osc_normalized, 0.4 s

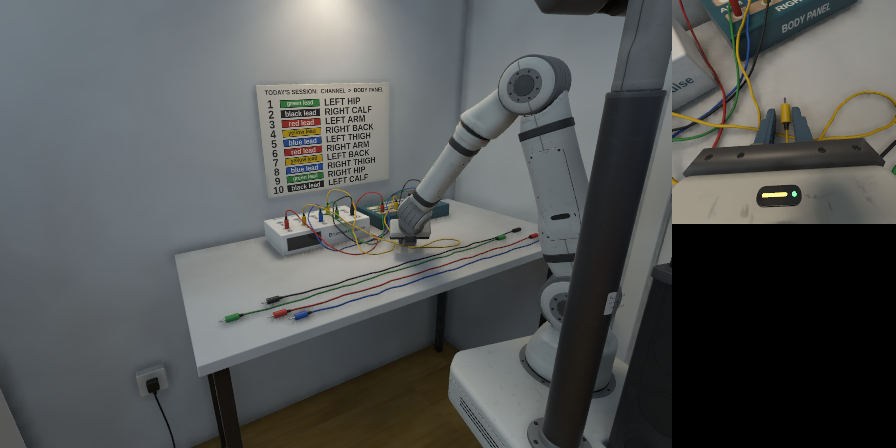R 543 128 15, 72 -25 -64, -32 -95 0, 23. Base. Camera -399 573 427, 92 -22 -32, -24 -97 -4

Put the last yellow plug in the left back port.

[-0.003, -0.001, -0.006, 0.000, 0.000, 0.000, 1.00, 0.000, 0.000, 0.000]
